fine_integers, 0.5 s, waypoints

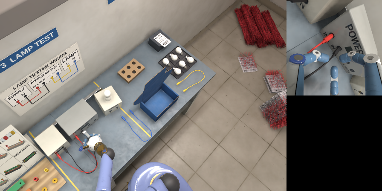R 553 231 55, 79 19 -59, 49 -78 40, 26, tips 0 -21 133, 18 11 133, -19 11 133. Base. Camera 92 230 1437, 33 -29 -90, -54 -84 7
55324,23094,5469,25044,9881,13615,2648,0,-2122,13287,1792,1068,13260,-1862,1104,13303,0,0,0

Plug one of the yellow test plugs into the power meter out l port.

43140,16614,16653,25769,14072,10805,2658,0,-2124,13295,1854,1022,13228,-1879,1100,13270,21,4,-3
